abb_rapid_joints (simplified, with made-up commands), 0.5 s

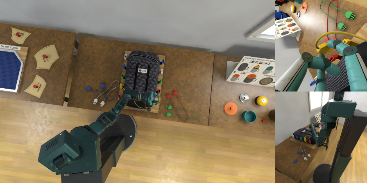R joints 47 15 115 -68 -66 -129, 264 -473 244, -14 -76 -63, 24 59 -77, 36, tips 0 29 107, 22 12 157, -21 12 156. Torso joints 676. Base. Camera 182 -321 1524, 12 0 -99, -11 -99 -1
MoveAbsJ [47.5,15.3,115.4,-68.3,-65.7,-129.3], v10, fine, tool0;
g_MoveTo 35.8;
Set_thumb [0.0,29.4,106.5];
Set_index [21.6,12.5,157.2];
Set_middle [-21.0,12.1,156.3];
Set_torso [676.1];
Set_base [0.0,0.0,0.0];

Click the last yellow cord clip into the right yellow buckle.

MoveAbsJ [48.9,13.0,110.9,-68.5,-61.6,-129.5], v80, fine, tool0;
g_MoveTo 20.9;
Set_thumb [0.0,29.4,106.4];
Set_index [2.1,0.8,148.8];
Set_middle [-2.1,0.8,148.0];
